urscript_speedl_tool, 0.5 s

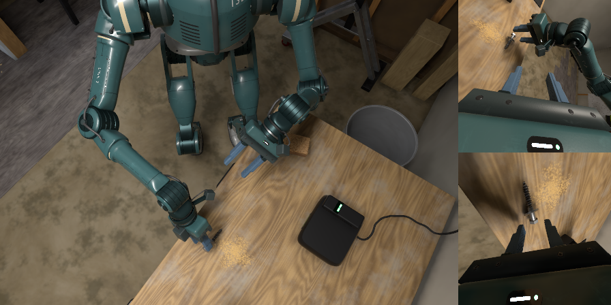R -69 902 95, 29 85 -43, 75 -48 -45, 40. L 28 759 274, -65 58 -50, -76 -50 41, 50. Camera 954, 1 92 38, 100 -1 0

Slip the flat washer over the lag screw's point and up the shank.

speedl(in_tool([0.027, -0.006, -0.188, -0.01, -0.01, 0.00]), a=5) # right
rq_move(162) # right
speedl(in_tool([0.000, 0.000, 0.000, 0.00, 0.00, 0.00]), a=5) # left
rq_move(139) # left
